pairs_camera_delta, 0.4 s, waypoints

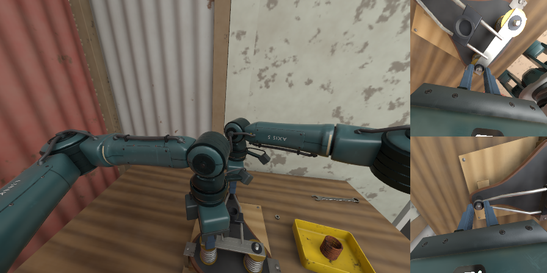R 94 172 491, 0 91 40, -16 40 -90, 24. L 7 219 318, 0 92 40, 20 39 -90, 24. Base. Camera 469, 0 -92 -40

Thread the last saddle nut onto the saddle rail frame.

R: position x=+2 y=-22 z=-10 rotation rx=+0.0 ry=-9.5 rz=-4.1 grip=+4 | L: position x=-12 y=-24 z=-5 rotation rx=+0.0 ry=-4.1 rz=-2.3 grip=+36 | base forward=+0 left=+0 turn_left=+0.0
